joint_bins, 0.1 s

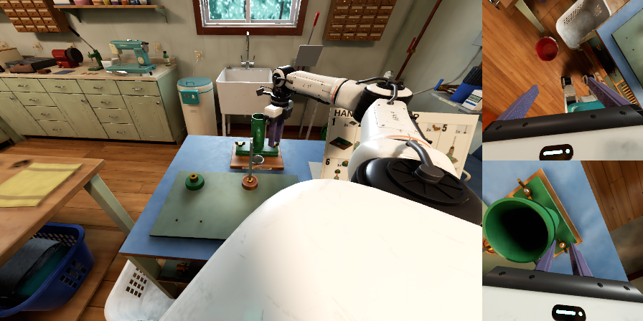R joints 88 88 -89 70 -90 89 -10, 360 -659 74, -1 0 -100, -14 -99 0, 36. L joints 119 42 -82 114 122 -105 78, 338 158 288, 0 0 -100, 0 -100 0, 128. Torso joints 374. Base. Head -55 40. Camera 119 -69 492, 44 -62 -65, -82 -58 0

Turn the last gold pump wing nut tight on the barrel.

129 128 129 128 128 129 128 71 128 128 128 128 128 128 128 255 128 128 128 128 128 128
